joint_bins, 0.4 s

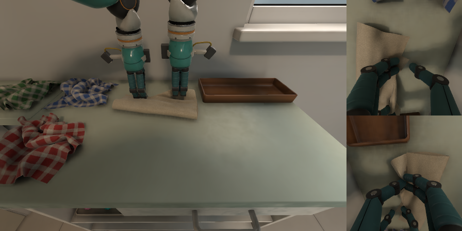R joints 85 23 -80 65 80 -76 -120, 540 -18 838, 9 0 -100, -100 1 -9, 0, tips 0 -4 141, 12 6 144, -12 6 144. L joints 86 33 -90 65 -93 66 53, 569 104 819, 11 0 -99, 99 2 11, 20, tips 0 19 145, 12 -18 146, -12 -18 147. Torso joints 486. Base. Head 0 42. Camera 191 0 1049, 74 0 -67, 0 -100 0

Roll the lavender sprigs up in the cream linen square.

127 119 130 105 132 128 113 0 128 128 128 128 128 128 128 128 128 126 130 130 120 131 128 117 43 128 128 128 128 128 128 128 128 128 128 128 128 128 128 128
